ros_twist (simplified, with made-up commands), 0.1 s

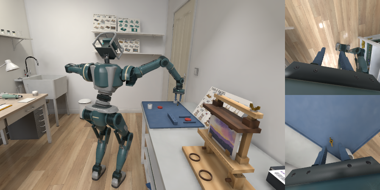R 376 -618 64, 0 0 -100, 21 98 0, 36. L 329 333 166, -1 0 -100, 0 -100 0, 46. Base. Camera -1091 -738 514, 91 32 -28, 34 -94 3

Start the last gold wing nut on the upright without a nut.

right_twist: {linear: {x: -0.009, y: -0.018, z: -0.087}, angular: {x: 0.00, y: 0.00, z: -0.09}}
right_gripper: {position: 0.036}
left_twist: {linear: {x: 0.000, y: 0.000, z: 0.000}, angular: {x: 0.00, y: 0.00, z: 0.00}}
left_gripper: {position: 0.046}
cmd_vel: {linear: {x: 0.000, y: 0.000}, angular: {z: 0.00}}
